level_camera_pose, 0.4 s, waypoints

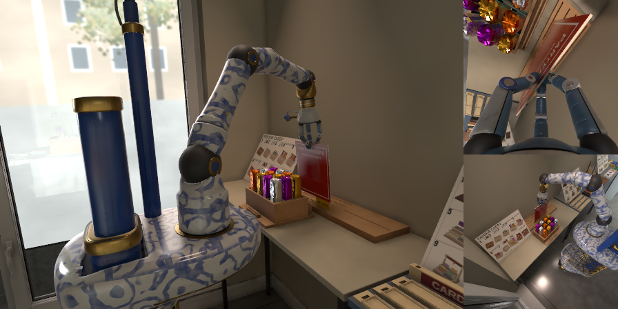R 304 172 1081, 9 100 3, 92 -10 38, 0, tips 0 -9 147, 6 4 146, -5 4 146. Base. Camera 449, -1 18 98, 100 5 0
R576543520509600503592490538000t500500500i500500500m500500500 B500500500

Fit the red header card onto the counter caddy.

R564544533507600503592493538006t500515491i484490488m517489487
